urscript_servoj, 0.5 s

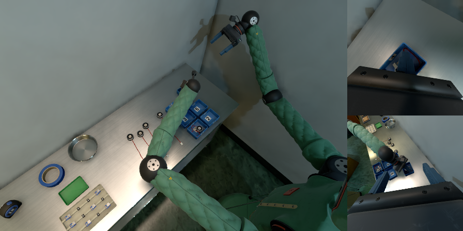R joints 69 28 -16 80 -90 103 -35, 911 -264 325, 18 79 -59, 98 -22 1, 90. L joints 91 20 -92 85 -109 55 9, 942 -127 36, 47 -38 -80, -82 -51 -25, 0. Torso joints 470. Camera 414 497 1041, 36 -36 -86, -62 -78 6
servoj([1.2110, 0.4887, -0.2812, 1.3983, -1.5769, 1.7978, -0.6112]) # right
rq_move(46) # right
servoj([1.5881, 0.3474, -1.6086, 1.4893, -1.8971, 0.9664, 0.1578]) # left
rq_move(255) # left
set_torso([0.470])

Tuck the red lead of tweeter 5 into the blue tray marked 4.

servoj([1.5707, 0.3226, -1.5775, 1.4138, -1.6911, 1.0447, -0.0092]) # left
